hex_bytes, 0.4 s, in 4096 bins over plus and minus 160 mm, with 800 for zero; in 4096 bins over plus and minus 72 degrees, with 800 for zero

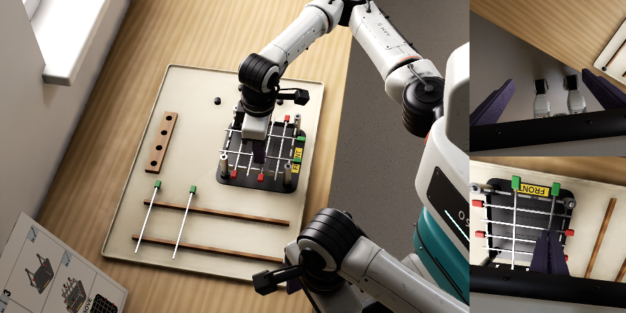R 8 1195 888, 0 100 0, -20 0 -98, 3. L 86 997 420, 0 100 0, -44 0 90, 128. Camera 1260, -3 80 60, 100 4 0

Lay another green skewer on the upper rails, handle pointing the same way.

8008018008087FC801D8E800800800800800800000
